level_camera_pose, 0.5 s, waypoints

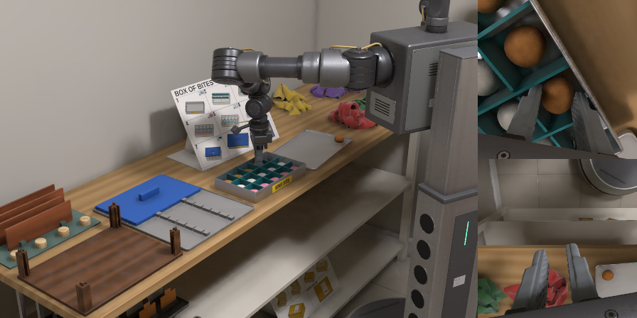R 679 674 2373, -1 100 0, -42 0 -91, 20. L 62 955 2125, 0 100 1, -10 -1 99, 32. Camera 991, 0 41 91, 100 1 0
R670669843499600500458500409020 L516739781500600501490499599032

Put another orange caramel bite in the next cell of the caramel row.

L516741781500600500490500599031
